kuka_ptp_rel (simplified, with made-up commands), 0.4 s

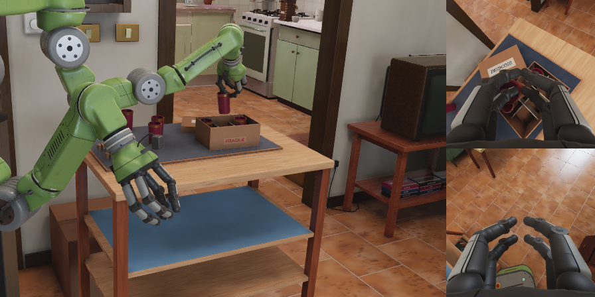R joints -3 -15 50 113 47 -141 154, 512 -208 143, 62 -11 -78, -20 -98 -2, 10, tips 18 -13 147, 18 13 146, -18 13 146, -18 -13 146. L joints 42 21 68 34 11 -121 156, 441 687 191, -7 61 -79, 97 -16 -21, 0, tips 18 6 146, 18 -7 146, -18 -9 147, -18 7 147. Torso joints 612. Base. Camera 824 -1128 618, -20 92 -33, 97 23 6

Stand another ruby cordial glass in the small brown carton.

R: GRIP(10.0)
L: PTP_REL {A1 0.06, A2 -3.63, A3 -2.08, A4 1.74, A5 -2.68, A6 5.22, A7 -0.96}
